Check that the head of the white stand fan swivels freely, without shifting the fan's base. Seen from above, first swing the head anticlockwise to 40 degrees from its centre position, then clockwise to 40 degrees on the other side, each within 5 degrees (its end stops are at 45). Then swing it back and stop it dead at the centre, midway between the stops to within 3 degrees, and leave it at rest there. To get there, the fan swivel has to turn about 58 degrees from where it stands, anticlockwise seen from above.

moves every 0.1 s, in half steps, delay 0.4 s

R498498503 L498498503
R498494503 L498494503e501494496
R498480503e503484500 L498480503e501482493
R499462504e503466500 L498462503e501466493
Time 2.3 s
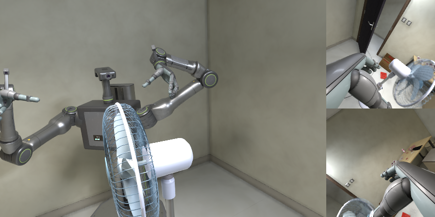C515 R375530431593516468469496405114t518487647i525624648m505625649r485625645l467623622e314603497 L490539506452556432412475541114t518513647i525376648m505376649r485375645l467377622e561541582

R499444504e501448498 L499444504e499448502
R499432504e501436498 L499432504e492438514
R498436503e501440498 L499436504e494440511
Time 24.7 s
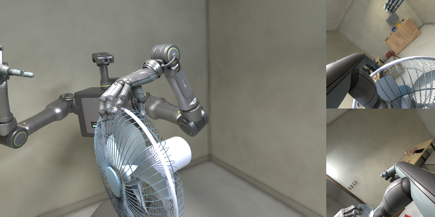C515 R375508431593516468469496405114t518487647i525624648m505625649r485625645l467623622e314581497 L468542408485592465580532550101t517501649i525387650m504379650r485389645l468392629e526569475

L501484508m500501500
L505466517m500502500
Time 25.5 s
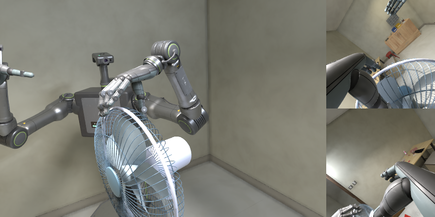C515 R375508431593516468469496405114t518487647i525624648m505625649r485625645l467623622e313581497 L469538410485592465580532550114t517511647i525377649m504377649r485377645l466378623e525566475

L510416567
L507436562
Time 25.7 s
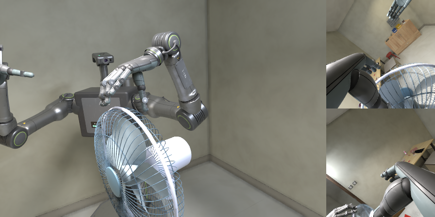C515 R375508431593516468469496405114t518487647i525624648m505625649r485625645l467623622e313581497 L470531413484592465580532550114t517511647i525377649m504377649r485377645l466378623e525561475

L504456549
L502476532
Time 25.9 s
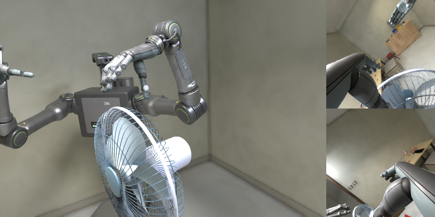C515 R375508431593516468469496405114t518487647i525624648m505625649r485625645l467623622e313581497 L471522418484592465580533550114t517511647i525377649m504377649r485377645l466378623e524555475

L499488517
hold
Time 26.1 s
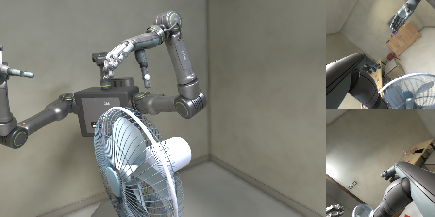C515 R375508431593516468469496405114t518487647i525624648m505625649r485625645l467623622e313581497 L472514424484592465580533550114t517511647i525377649m504377649r485377645l466378623e524549476

hold
hold
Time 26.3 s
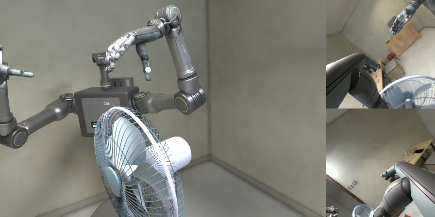C515 R375508431593516468469496405114t518487647i525624648m505625649r485625645l467623622e313581497 L473510428485592465580533550114t517511647i525377649m504377649r485377645l466378623e524546477

hold
hold
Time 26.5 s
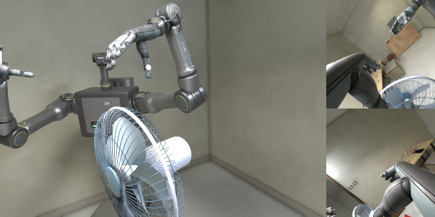C515 R375508431593516468469496405114t518487647i525624648m505625649r485625645l467623622e313581497 L473509430485592465580532550114t517511647i525377649m504377649r485377645l466378623e524545477

hold
hold
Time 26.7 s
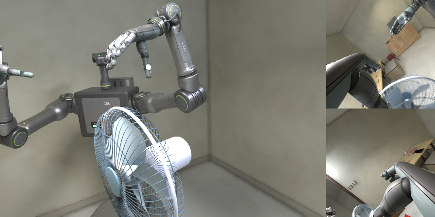C515 R375508431593516468469496405114t518487647i525624648m505625649r485625645l467623622e313581497 L473509430485592465580532550114t517511647i525377649m504377649r485377645l466378623e524544477

hold
hold
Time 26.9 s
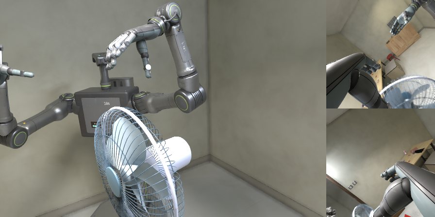C515 R375508431593516468469496405114t518487647i525624648m505625649r485625645l467623622e313581497 L473509430485592465580532550114t517511647i525377649m504377649r485377645l466378623e524544477

hold
hold
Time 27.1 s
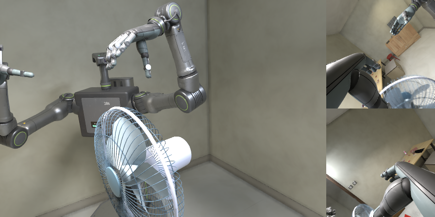C515 R375508431593516468469496405114t518487647i525624648m505625649r485625645l467623622e313581497 L473509430485592465580532550114t517511647i525377649m504377649r485377645l466378623e524544477

hold
hold
